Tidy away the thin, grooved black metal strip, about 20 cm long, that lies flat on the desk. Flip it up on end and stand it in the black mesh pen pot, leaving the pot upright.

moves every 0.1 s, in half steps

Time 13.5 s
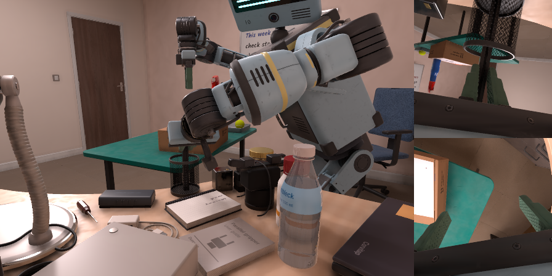C512 R481501490500600499513499401110e497458565 L484538411476551582404500472014e568481371

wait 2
L500502500
L500506500
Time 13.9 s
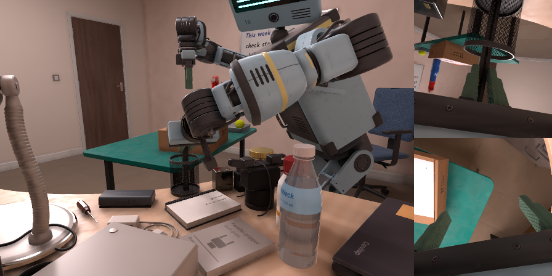C512 R481501490500600499513499401110e497458565 L484538411476551582404500472014e568481371

hold
hold
L500508500497500499531
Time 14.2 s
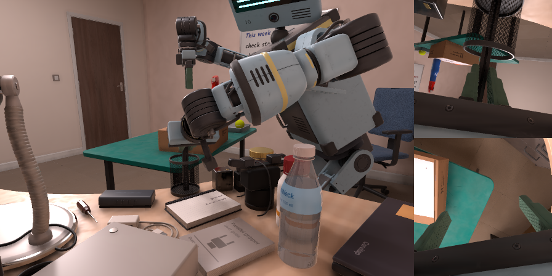C512 R481501490500600499513499401110e497458565 L484538411476551582404500472014e568481371

hold
L501504502500500500500
